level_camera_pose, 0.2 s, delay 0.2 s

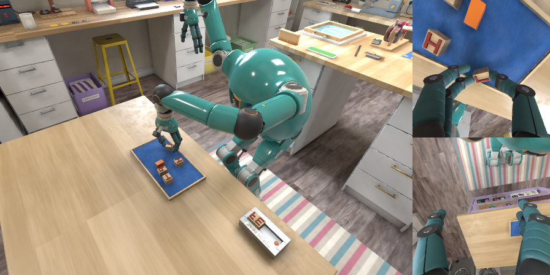R -60 384 1072, 0 100 0, 53 0 -85, 126, tips 0 -75 146, 12 74 147, -12 74 147. L -132 651 688, 0 100 1, -91 0 42, 29, tips 0 22 145, 12 -27 147, -12 -19 147. Base. Camera 686, 2 66 75, 100 -3 0
R485596518500600500553500415126t500500500i500500500m500500500 L467663422500600501409500542029t500500500i500500500m500500500 B500500500

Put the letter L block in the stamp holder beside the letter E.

L467662422500600501409500542014t500494498m500510496
